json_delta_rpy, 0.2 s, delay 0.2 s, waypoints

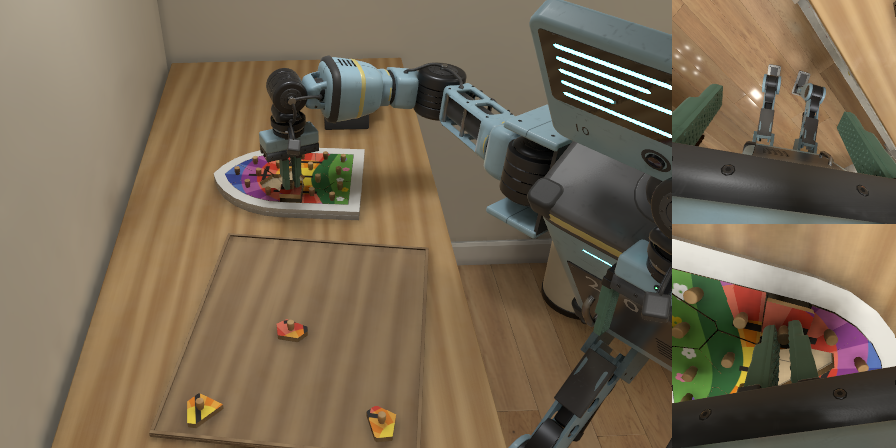R 230 -721 57, 0 0 -100, 95 -30 0, 11. L 350 107 289, 0 0 -100, 0 -100 0, 110. Base. Camera 1004 322 915, -52 -61 -60, -76 66 -1

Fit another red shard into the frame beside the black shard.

{"right": {"position": {"x": 0.6, "y": 0.3, "z": -4.6}, "rotation": {"roll": 0.1, "pitch": 0.0, "yaw": 0.1}, "grip": 0.06}, "left": {"position": {"x": -0.3, "y": 0.0, "z": 0.5}}, "base": {"forward": -0.8, "left": -0.5, "turn_left": 0.0}}
